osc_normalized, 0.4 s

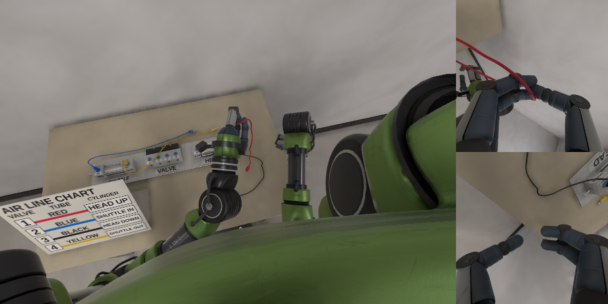R 347 -361 1032, 26 7 -96, 67 71 23, 25, tips 0 -21 130, 12 21 130, -12 20 130. L 368 -152 1339, 75 -56 -34, 45 6 89, 0, tips 0 1 126, 12 -2 129, -12 -2 129. Base. Head -19 67. Camera 88 -19 1822, 37 -13 -92, -32 -95 0

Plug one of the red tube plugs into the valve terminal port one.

[-0.003, -0.001, 0.000, 0.000, 0.000, 0.000, 0.60, 0.000, 0.000, 0.000, 0.000, 0.000, 0.000, 0.000, 0.000, 0.000, -0.002, 0.000, 0.001, 0.000, 0.000, 0.000, 1.00, 0.000, 0.000, 0.000, 0.000, 0.000, 0.000, 0.000, 0.000, 0.000, 0.016, 0.000, 0.000, 0.000, 0.000]
